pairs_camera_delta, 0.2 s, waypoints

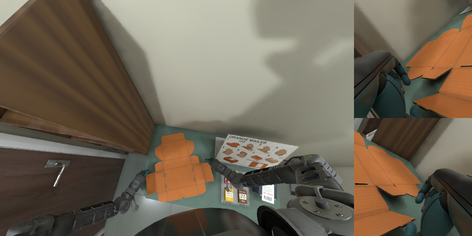R 237 336 877, -27 11 96, -70 -71 -12, 23, tips 16 20 106, 16 74 108, 6 43 74, -10 40 66. L -219 409 849, 18 3 98, -44 90 5, 24, tips 16 -20 106, 16 -74 108, 6 -44 75, -10 -40 66. Base. Head -12 69. Camera 1810, 0 -36 -93

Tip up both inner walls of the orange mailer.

R: position x=-12 y=-6 z=-15 rotation rx=-1.4 ry=+0.9 rz=+0.3 grip=-2 thumb thumb_x=+6 thumb_y=+2 thumb_z=-1 index index_x=+0 index_y=+1 index_z=+0 middle middle_x=+0 middle_y=+0 middle_z=+0 ring ring_x=+0 ring_y=+0 ring_z=+0 | L: position x=+12 y=-9 z=-13 rotation rx=-1.5 ry=-0.5 rz=-0.6 grip=-3 thumb thumb_x=+5 thumb_y=-3 thumb_z=+0 index index_x=+0 index_y=-1 index_z=+0 middle middle_x=+0 middle_y=+0 middle_z=+0 ring ring_x=+0 ring_y=+0 ring_z=+0
